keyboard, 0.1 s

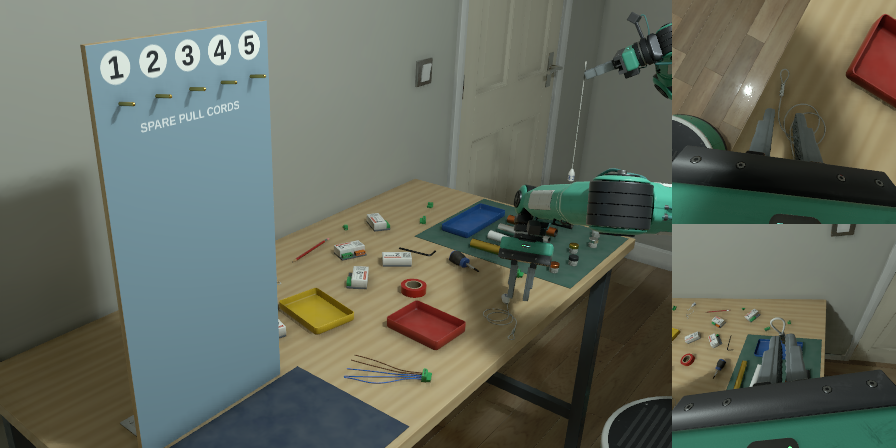R 671 374 1841, -79 47 39, 44 -1 90, 6. L 403 761 1348, -20 87 -46, -92 0 40, 22. Base. Camera 1608, 0 40 92, 100 0 0

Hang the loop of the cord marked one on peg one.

L> a3 f9 s9
